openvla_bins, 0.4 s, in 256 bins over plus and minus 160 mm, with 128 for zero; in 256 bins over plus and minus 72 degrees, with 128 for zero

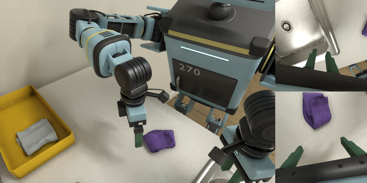R -11 117 574, 0 78 63, 23 61 -76, 110. L 228 203 443, 0 77 64, -13 -63 76, 26. Base. Camera 1463, 0 -77 -64

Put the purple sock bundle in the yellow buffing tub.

178 131 128 128 134 133 255 128 128 128 128 128 128 60 128 128 128
